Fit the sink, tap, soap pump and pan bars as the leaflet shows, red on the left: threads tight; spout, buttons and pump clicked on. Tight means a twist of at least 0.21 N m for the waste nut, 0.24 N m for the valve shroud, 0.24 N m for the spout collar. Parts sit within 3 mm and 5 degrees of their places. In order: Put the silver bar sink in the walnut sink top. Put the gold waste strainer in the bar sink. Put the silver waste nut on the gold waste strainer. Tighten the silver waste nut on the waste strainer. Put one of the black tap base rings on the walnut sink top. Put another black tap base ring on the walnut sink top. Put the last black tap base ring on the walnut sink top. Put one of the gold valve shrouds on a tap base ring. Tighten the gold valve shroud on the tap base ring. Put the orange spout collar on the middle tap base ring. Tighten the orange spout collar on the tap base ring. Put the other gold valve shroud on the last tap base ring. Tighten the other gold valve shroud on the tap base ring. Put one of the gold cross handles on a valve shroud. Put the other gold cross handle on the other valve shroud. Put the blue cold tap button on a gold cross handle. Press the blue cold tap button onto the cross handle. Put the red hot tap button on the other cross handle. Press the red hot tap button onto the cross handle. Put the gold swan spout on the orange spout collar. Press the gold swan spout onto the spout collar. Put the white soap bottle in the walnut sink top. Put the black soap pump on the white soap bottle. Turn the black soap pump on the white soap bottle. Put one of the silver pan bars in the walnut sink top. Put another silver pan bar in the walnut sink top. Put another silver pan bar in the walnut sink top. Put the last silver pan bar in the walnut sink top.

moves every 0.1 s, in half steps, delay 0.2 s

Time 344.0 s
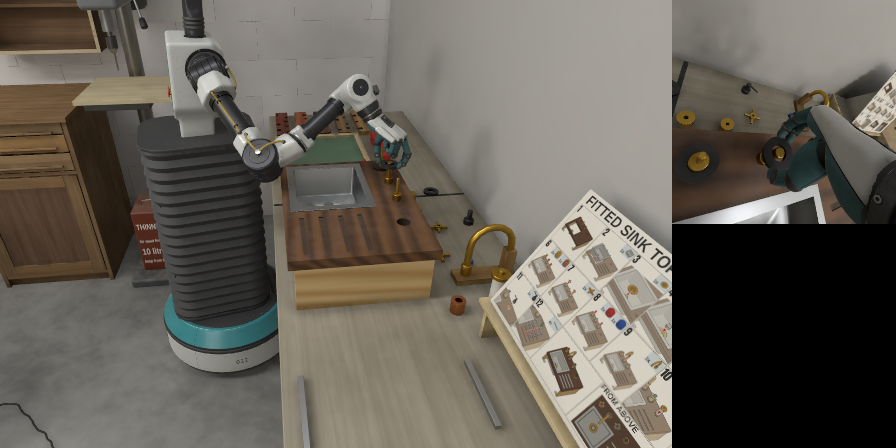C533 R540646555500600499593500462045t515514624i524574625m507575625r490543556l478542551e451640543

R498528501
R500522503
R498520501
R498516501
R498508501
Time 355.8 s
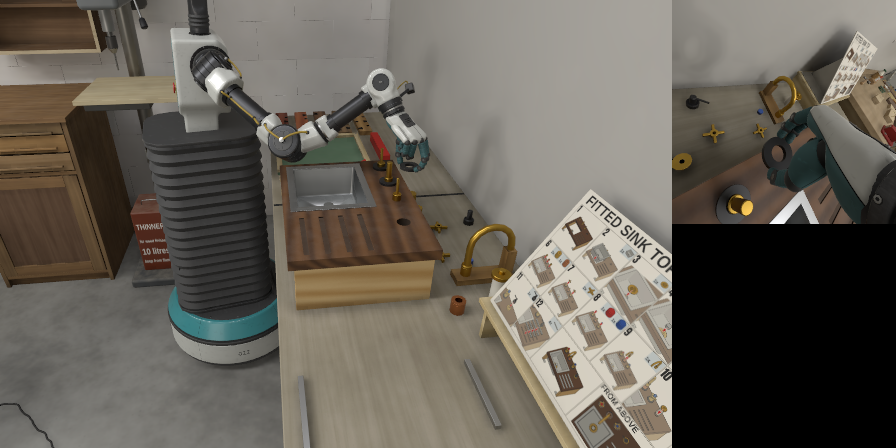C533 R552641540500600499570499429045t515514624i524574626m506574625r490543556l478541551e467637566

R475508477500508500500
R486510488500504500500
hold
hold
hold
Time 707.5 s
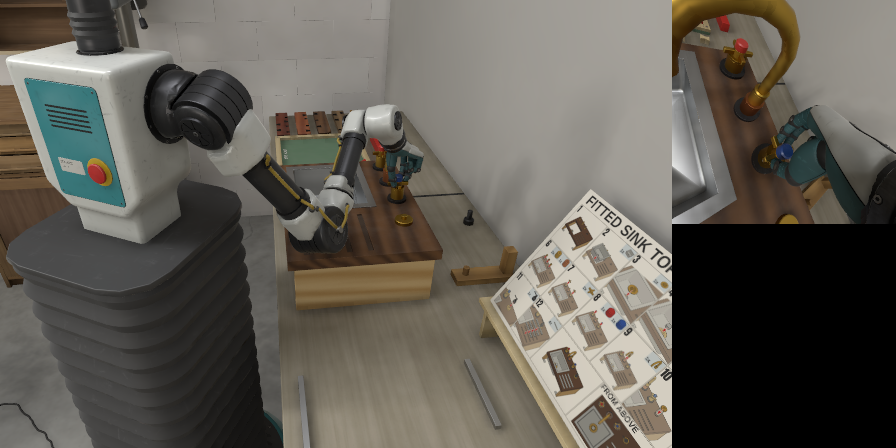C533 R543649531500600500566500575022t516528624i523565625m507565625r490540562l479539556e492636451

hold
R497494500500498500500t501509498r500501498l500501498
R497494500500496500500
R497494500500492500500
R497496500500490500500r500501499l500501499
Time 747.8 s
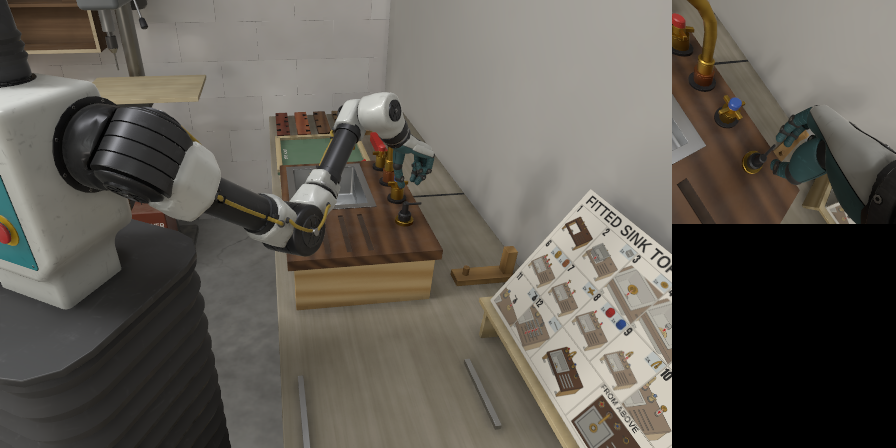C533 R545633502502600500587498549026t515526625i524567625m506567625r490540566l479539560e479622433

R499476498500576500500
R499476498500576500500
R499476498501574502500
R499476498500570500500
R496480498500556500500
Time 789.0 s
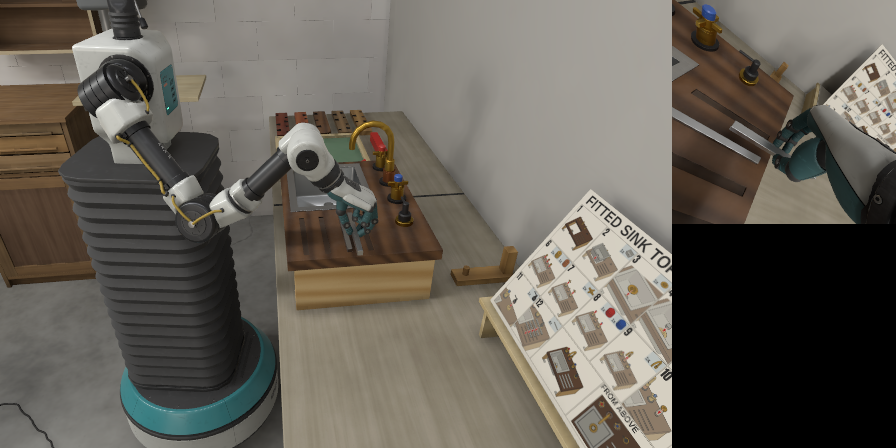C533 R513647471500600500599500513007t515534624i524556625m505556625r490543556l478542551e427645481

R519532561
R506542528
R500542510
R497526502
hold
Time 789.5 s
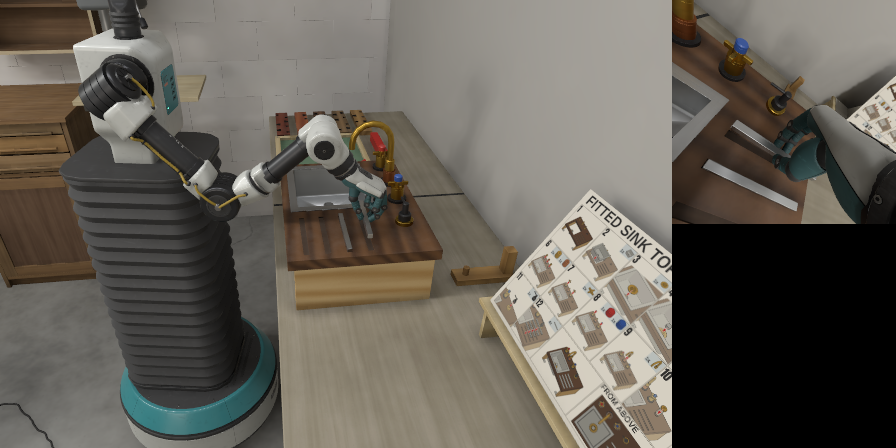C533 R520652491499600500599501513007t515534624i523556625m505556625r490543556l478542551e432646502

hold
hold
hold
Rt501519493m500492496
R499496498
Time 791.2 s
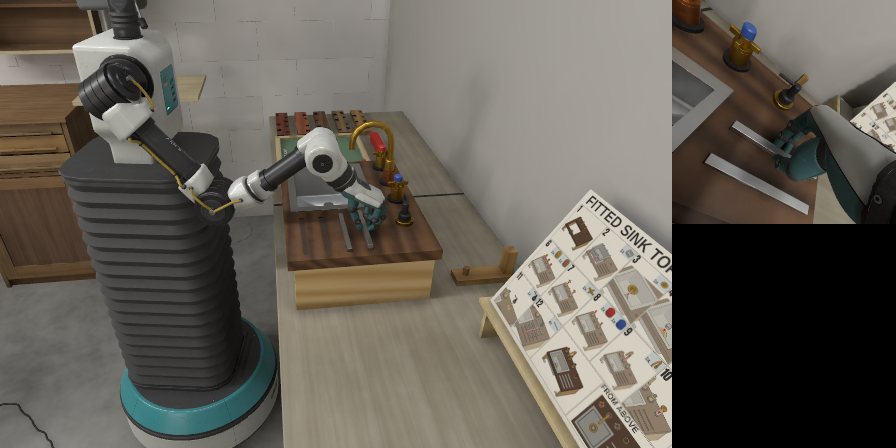C533 R520658491501600499599499515007t515534624i523556625m506556625r490543556l478542551e429648502

hold
Rt500518493
hold
hold
Rt500509497i499495498m500496498
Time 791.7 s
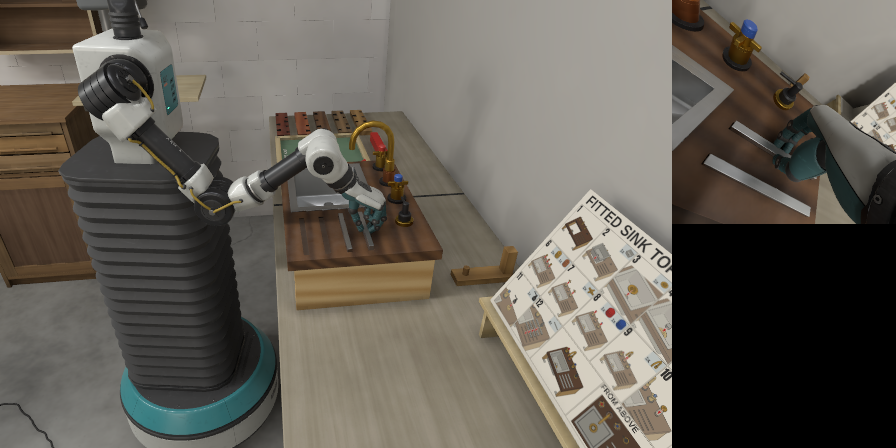C533 R520659491501600499599499515007t515534624i523556625m506556625r490543556l478542551e428648502

R498494501t501500500i500500501m500499500
R498488501t500498500i500502500m500502500
R498478501t500496500i500504500m500504500
R503460500t500495500i500508499m500508500r500499502l500499501
R508440497t500498500r500500504l501497503
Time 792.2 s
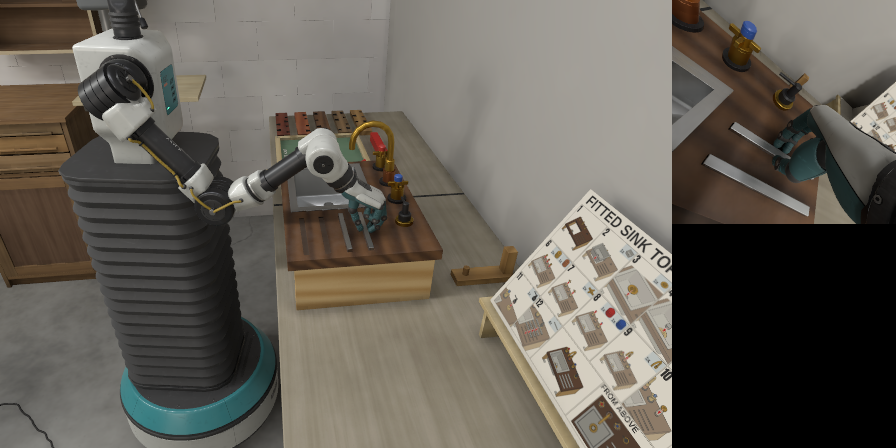C533 R520658491501600500599499515010t515532624i523557626m506557625r490543556l478542551e429648502

R520412490i501504500r500499504l501498505
R532388483r500497504
R540372480m501500500r500497504l500500502
R542368479r500499504l500501503
R540370480r500501503
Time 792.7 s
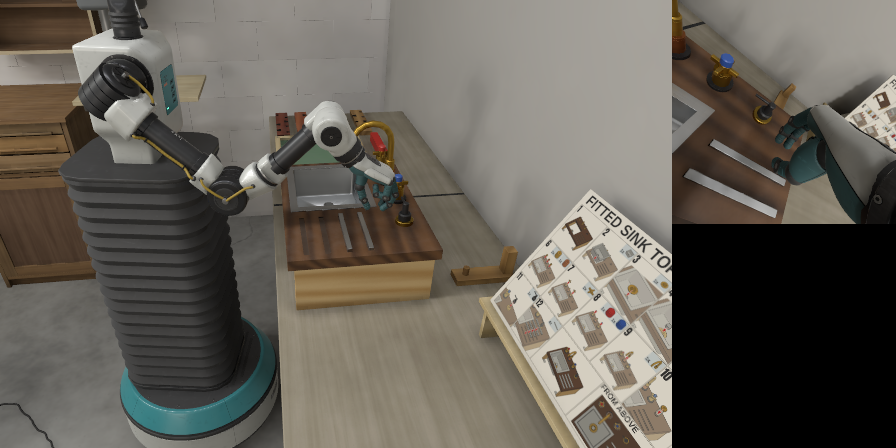C533 R525639488501600499599499515020t515529624i524564625m506564625r490541561l478539555e438640500

R536378481t500500501r500500502l500500502
R528402487r500500502l500500501
R518430491
R508464497l501500501
R502484499
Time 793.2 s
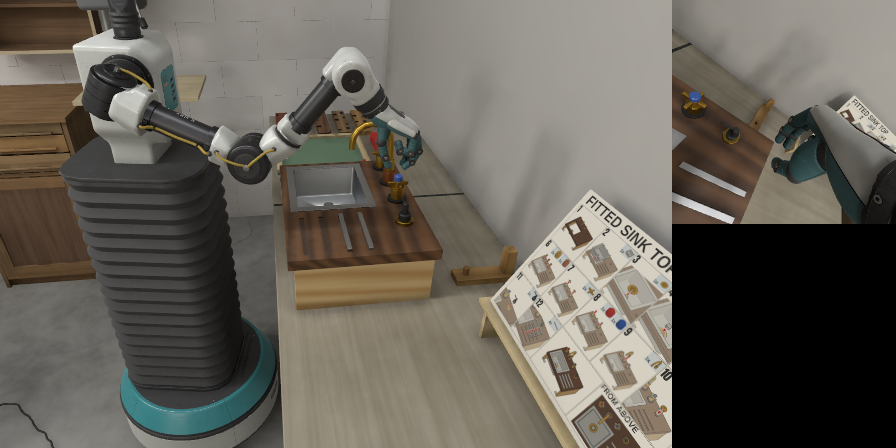C533 R534612483500600500599500515020t515529625i524564625m507564625r490540566l478540558e453616496

hold
Rl500499501
hold
B501502502
B503508509
B505518519
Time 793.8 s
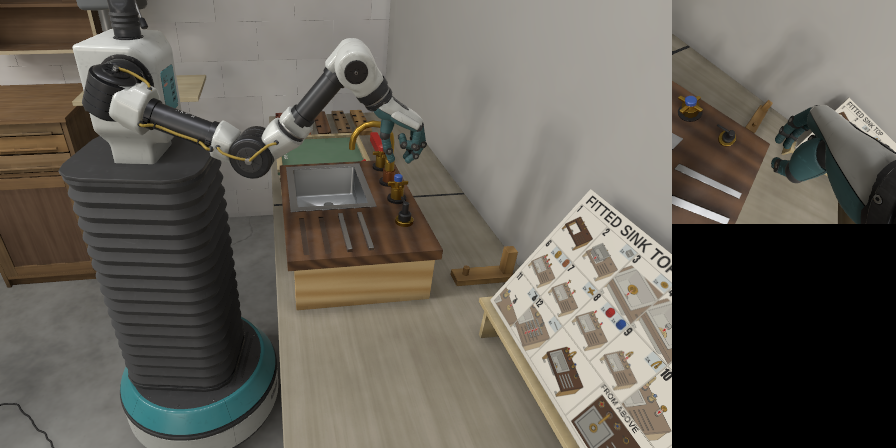C533 R535609482501600499599500515020t515529625i524564625m507564625r490540566l479539560e455612495

B508528529
B511537538
B513544546
B514551554
B516557560
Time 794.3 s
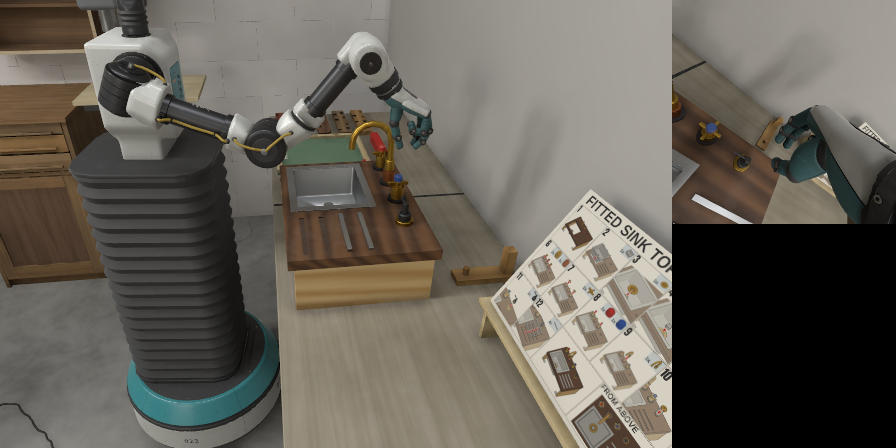C533 R544609506501600500597499523020t515529625i524564625m507564625r490540566l478539560e463612514

B517561564
B517565568
B517567570
B517568571
B517567570
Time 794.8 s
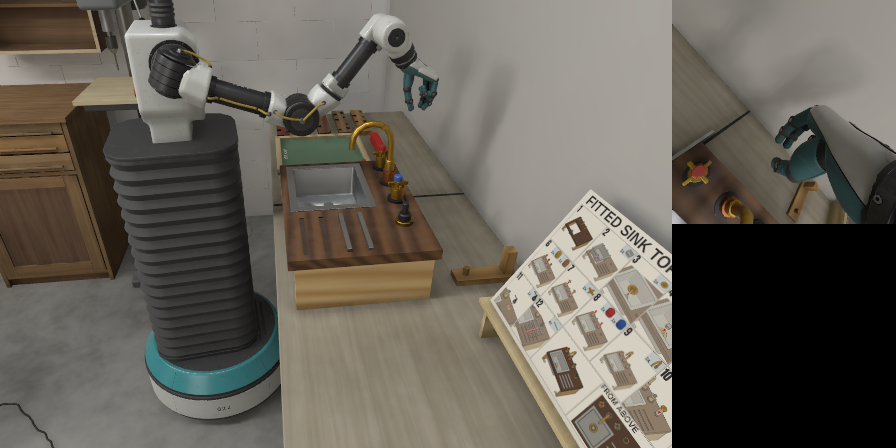C533 R558609576501600500590500544020t515529625i524564625m507564625r490540566l478539560e477612564

B517564567
B516559563
B515555558
B513548551
B511541543
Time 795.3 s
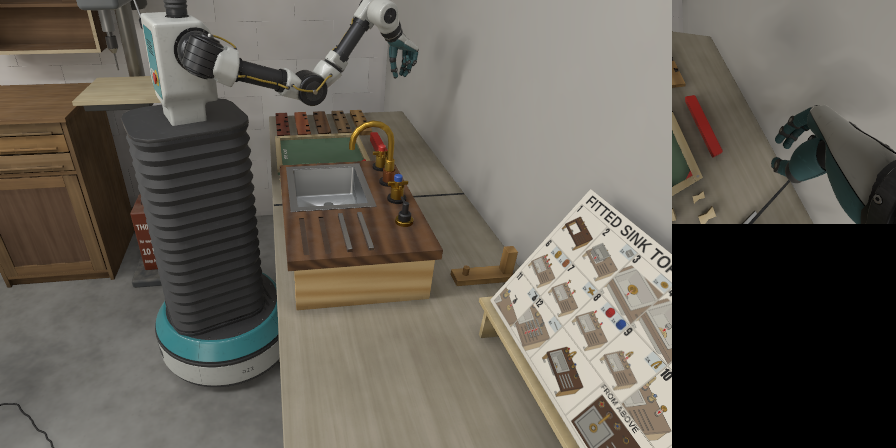C533 R553609657501600500576500565020t515529625i524564625m507564625r490540566l478539560e478613624

B509533535
R498496497 B507524526
B505514516
hold
hold
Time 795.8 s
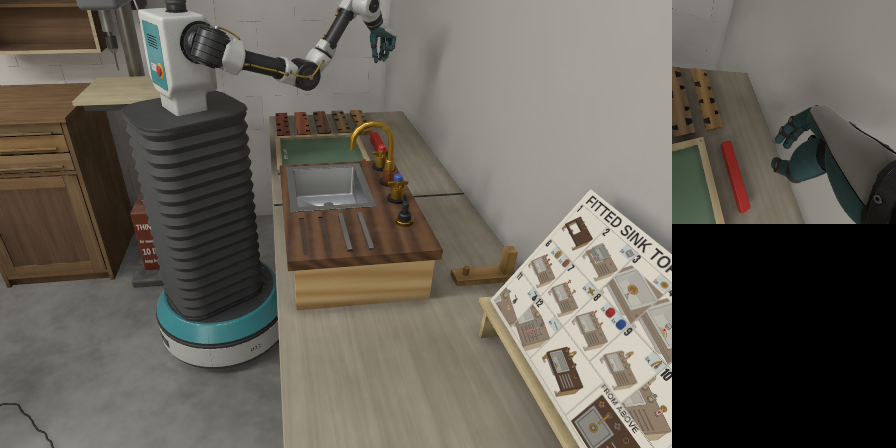C533 R540609703501600499565500576020t515529625i524564625m507564625r490540566l478539560e472613659

hold
hold
hold
hold
hold
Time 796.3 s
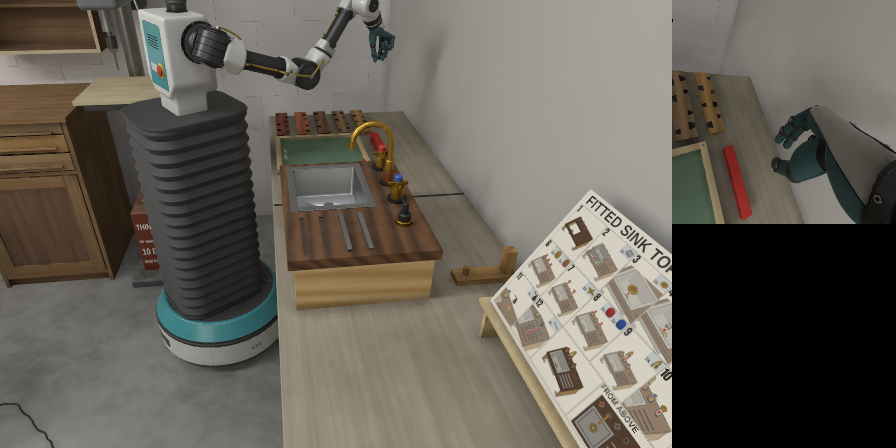C533 R540609704501600500564499577020t515529625i524564625m507564625r490540566l478539560e471612661

hold
hold
R497512480500514500500t500494500i500506500m500506500
R497532457500532500500t500482500i500518500m500518500
R498556428500552500500t501471500i500529500m500529500
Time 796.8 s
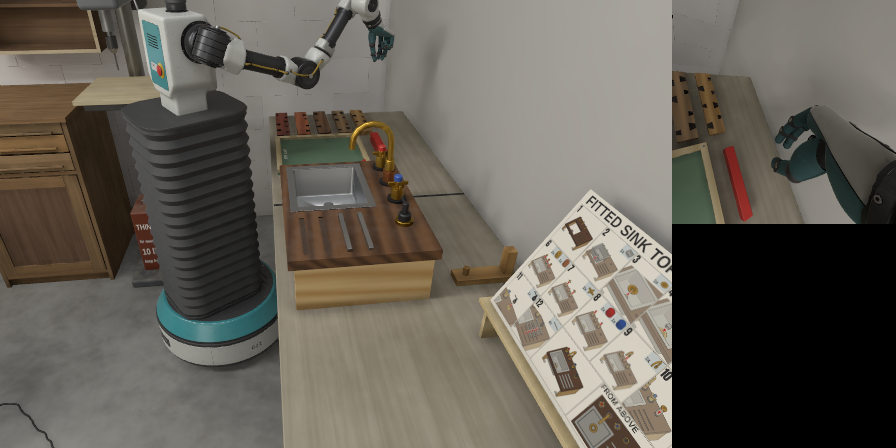C533 R540609705501600500564499577020t515529625i524564625m507564625r490540566l478539560e471612661

R500570410500564500500t501466499i500531500m500534500
R501580399500572500500
R502582396500576500500t500487498i500511498
R500582394500578500500
R499582396500576500500
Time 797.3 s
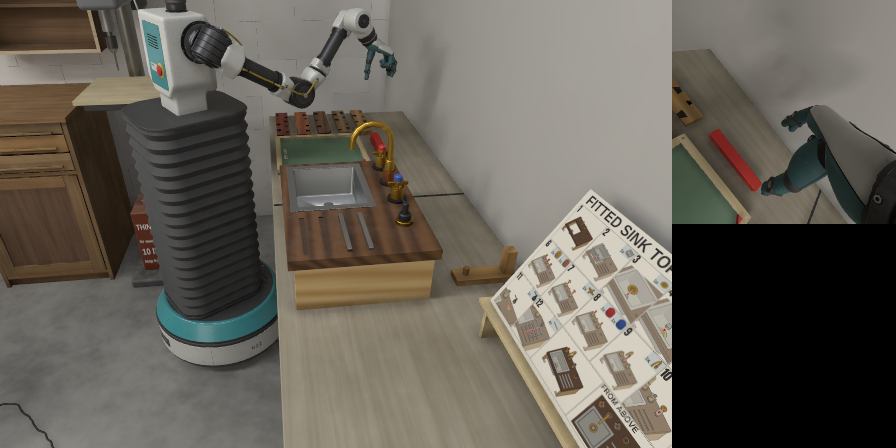C533 R540621690501600500588499548088t515496625i524599626m507599626r490540566l478539560e466629653

R500584394498576501500
R502584396498576501500
R503582395498578501500
R502582396499576498500
R500582394499576498500
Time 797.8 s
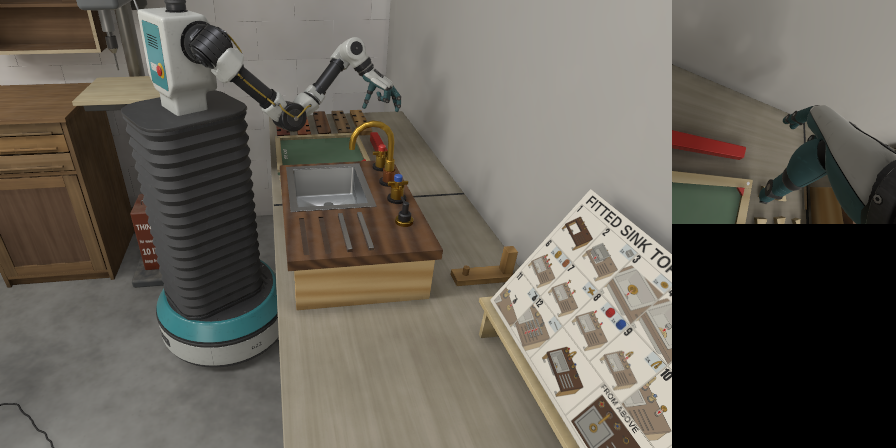C533 R542645661500600500598500478096t515488623i524605625m507605626r490540566l478539560e460644637

R500584394500576500500
R502582393500578500500
R503582395500578500500
R501578399500574500500
R500572407500568500500
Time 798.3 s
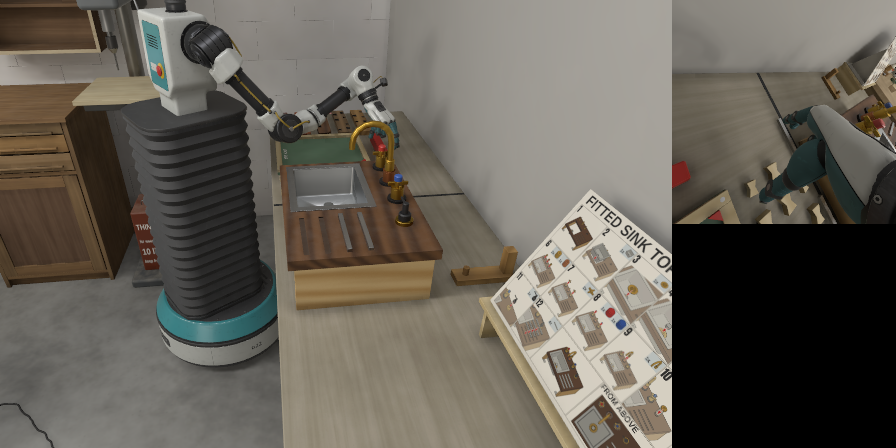C533 R543666635500600500564500423096t515488623i524605625m507605626r490540566l478539560e459648623

R499558426500556500500
R499538448500540500500
R498516471
R497504490499506498500
R497496500
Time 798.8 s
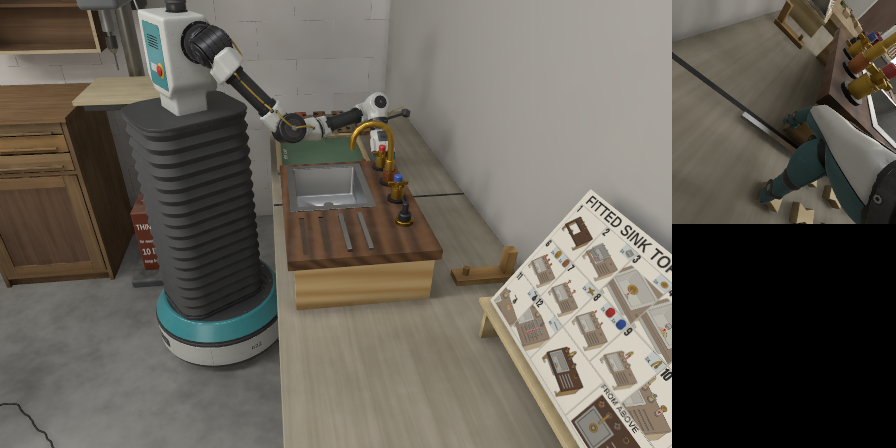C533 R544682615500600501519501402096t515488623i524605625m507605626r490540566l478539560e462645616

hold
R497496502500500500500
R498504501500502500500
R500516503500504500500
R502526503500506500500
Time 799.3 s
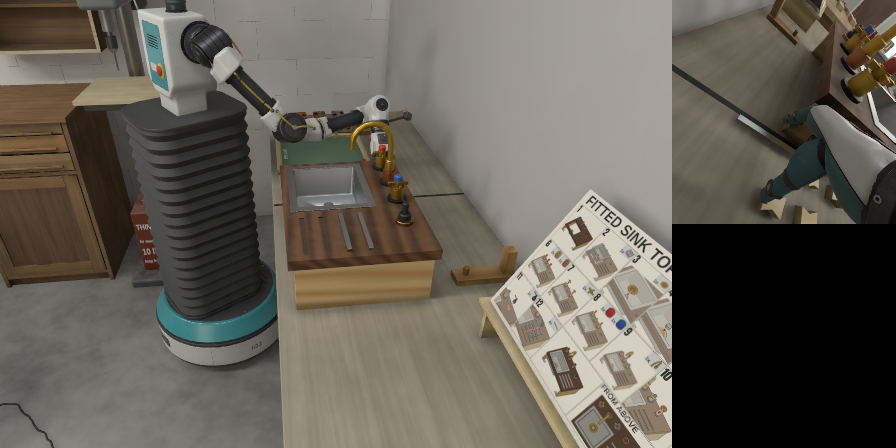C533 R544684613500600500514500401096t515488623i524605625m507605626r490540566l478539560e463645616

R504530505500508500500
R502530503
R498530501500504500500
R498528504
R497520512
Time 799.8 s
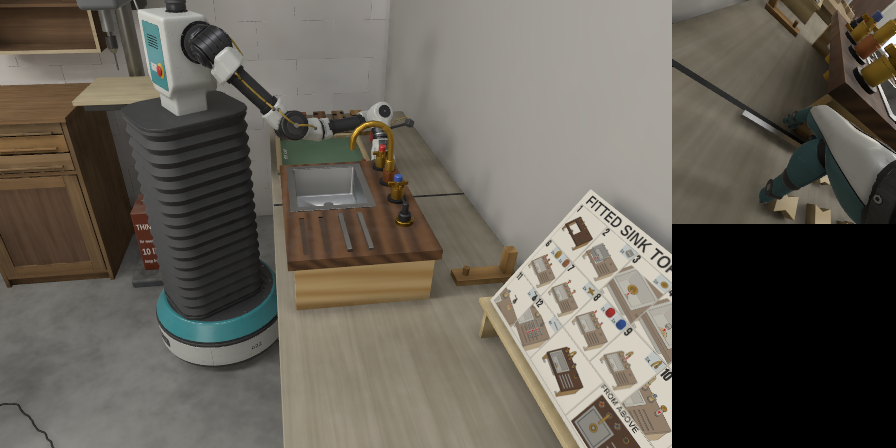C533 R545691614500600500509500400096t515488623i524605625m507605626r490540566l478539560e464644620

R496512521
R495504529
R494500535
R495496536
R495494536i500499501
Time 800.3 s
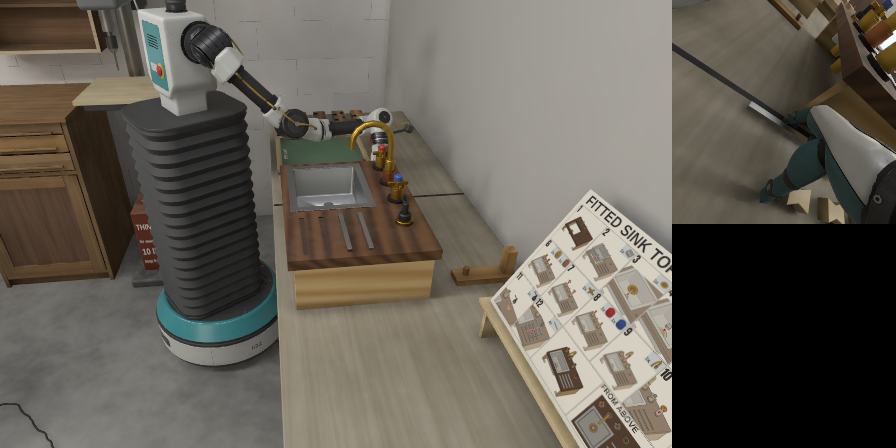C533 R545696617500600500508500400096t515488623i524606624m507607625r490540566l478539560e464643624

R495494536
R497488525
R497476510i499499501
R498468494
R498466484i500499500
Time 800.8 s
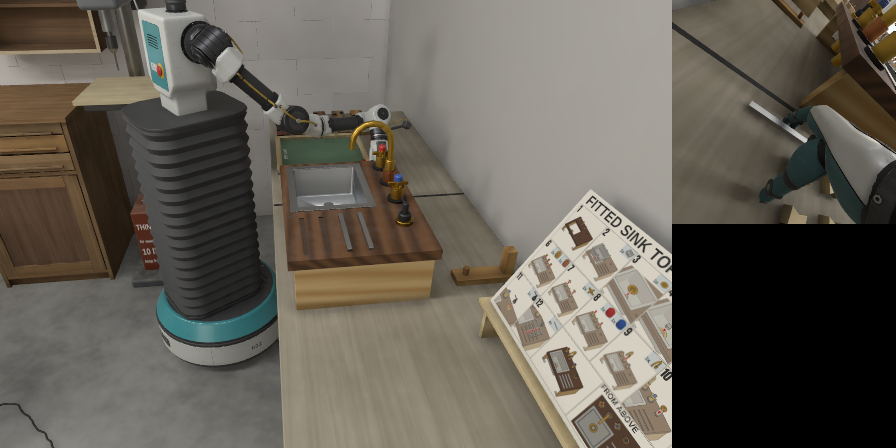C533 R544696625500600500508500400096t515488623i524605624m507606626r490540566l478539560e464642630

R497468477i500501500
R499470476
R499472473
R499476473
R498478471
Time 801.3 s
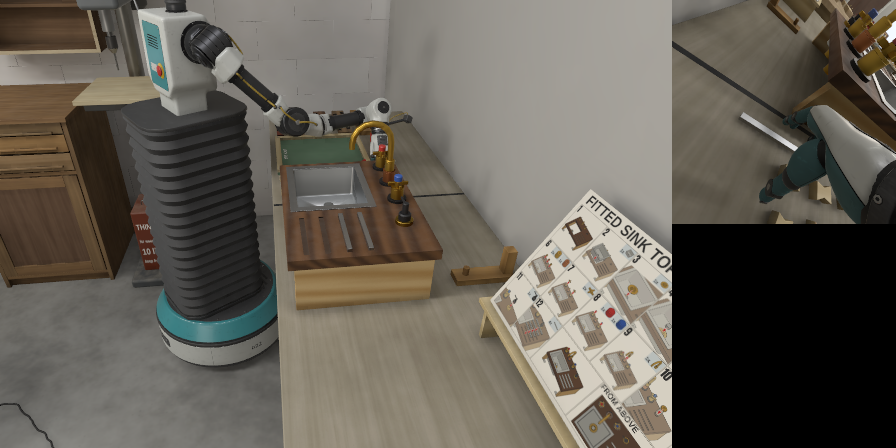C533 R544689622500600500508500400096t515488623i523604625m507606626r490540566l478539560e464643626

R499478473
R499480478
hold
hold
R497496500
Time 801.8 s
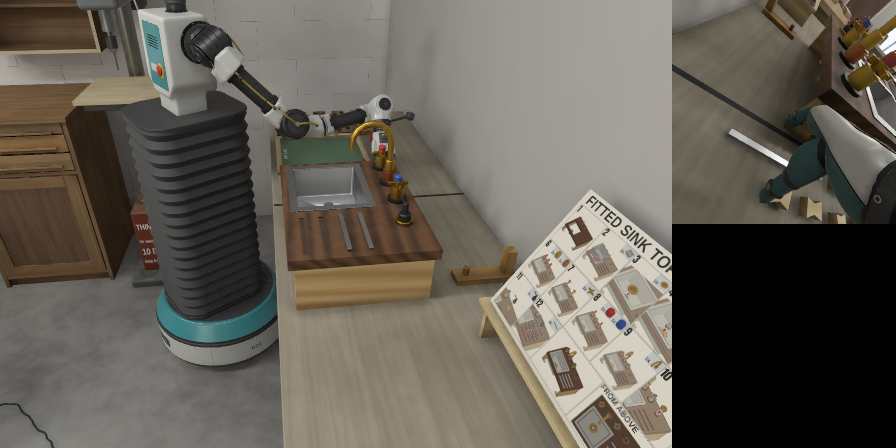C533 R545684615500600500508500400096t515488623i523605625m507606626r490540566l478539560e465643620

hold
R499500498t500505501i500493501m500495500
R498518497t500511501i500486501m500489500
R497538492500498500500t500513501i500487500m500489500
R497548492t500512500i500490500m500489500
R496542495t500511500i500489500m500489500
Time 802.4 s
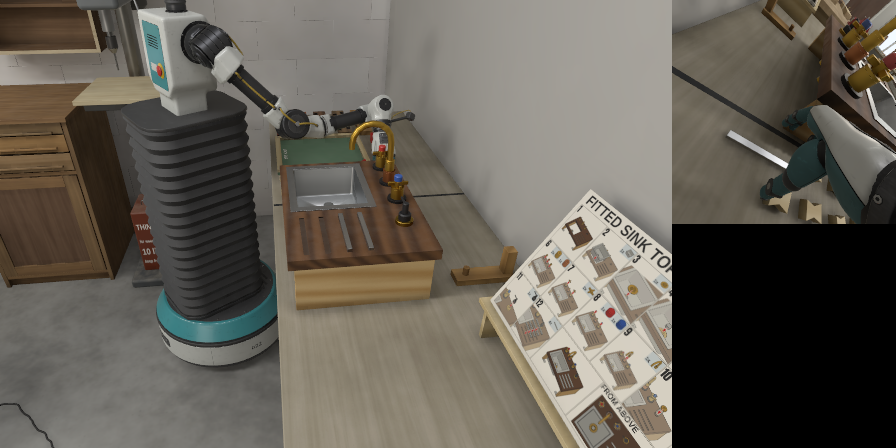C533 R545685615500600500508500400090t515494624i523597626m507600626r490540566l478539560e465643620

R497532500t500512500i501488500m500488500
R497524500t500512500i500489500m500488500
R498512501t500511500i500488500m500488500
Rt500509500i500488500m500487500
Rt500509500i500494500m500488500
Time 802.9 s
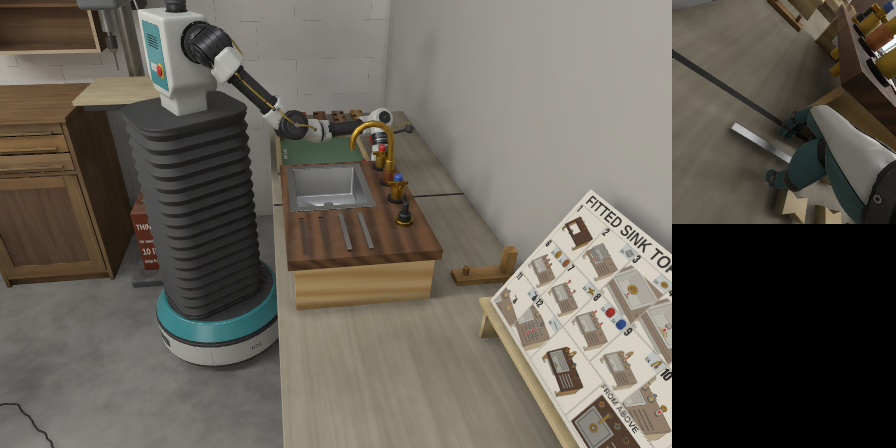C533 R545696614500600500509500400052t515513625i524578626m507582626r490540566l478539560e464644621

Rt500509500i500495500m500494500
Rt500504500m500496500
Rt500504500
Rt500505499i500496499m500495499r500500499l500500499
Rt500505500i500494500m500494500r500499500
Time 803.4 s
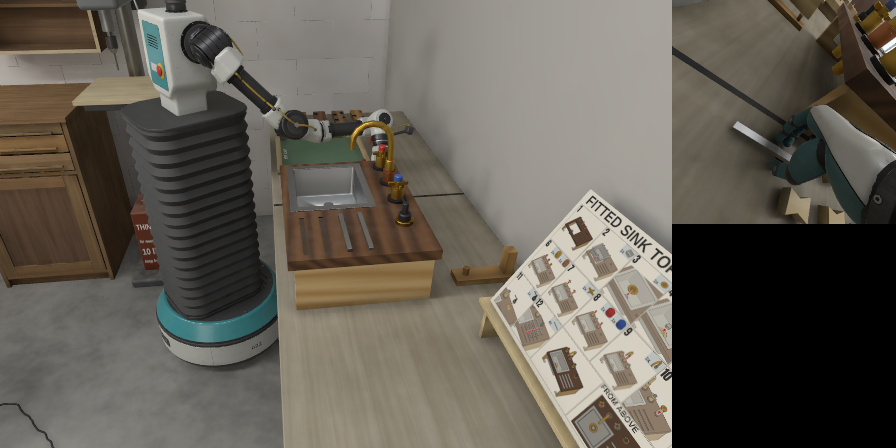C533 R545696614500600500509500400025t515526625i524566626m507567626r490540566l478539560e464644621

Rt500505500m500494500r500499500
Ri500495500m500495500r500500501l501500500
Rt500505500i500494500m500494500r500501500
Rt500505500i500494500m500494500
Rt500502499i500498499m500498499
